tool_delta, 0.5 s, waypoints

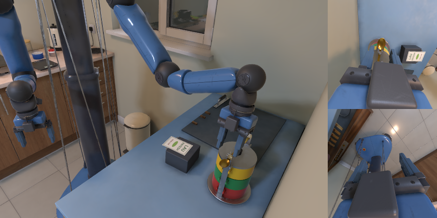R -485 577 657, 0 100 0, -96 0 -28, 94. L 212 449 498, -11 98 -14, -74 1 68, 46. Base. Camera 716, 1 53 85, 100 -3 0

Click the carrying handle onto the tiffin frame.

R500500500 L330567525507487500497 B500500500
